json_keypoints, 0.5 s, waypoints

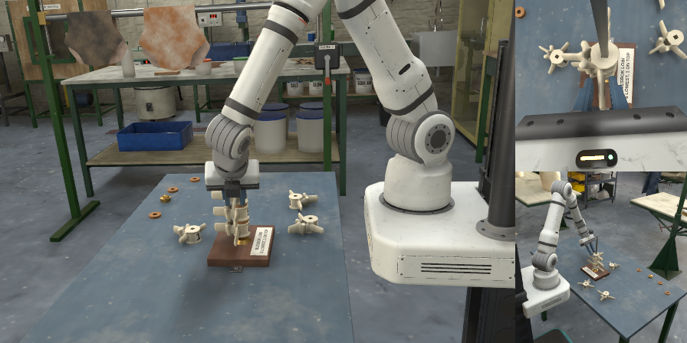R 468 81 148, 12 -56 -82, -98 -18 -2, 23. Base. Camera 245 1035 557, 16 -93 -33, -99 -15 -6
{"arm": {"points": [453.2, 148.1, 246.7, 488.7, 84.5, 148.9, 446.5, 77.0, 147.9]}, "base": [0.0, 0.0, 0.000]}

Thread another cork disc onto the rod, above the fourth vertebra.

{"arm": {"points": [459.8, 159.7, 277.8, 509.5, 98.7, 180.3, 438.8, 86.1, 178.7]}, "base": [-0.1, 0.0, 0.000]}
